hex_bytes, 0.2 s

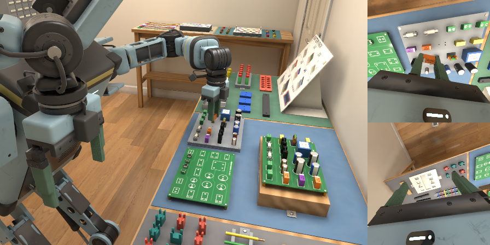R -166 304 385, 0 100 0, 33 0 94, 110. L 116 483 959, 0 100 0, 56 0 83, 28. Base. Camera 1423, 1 47 88, 100 -2 0

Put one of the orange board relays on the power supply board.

8008008008008008000006B36297E280A807C8CCC6800800800
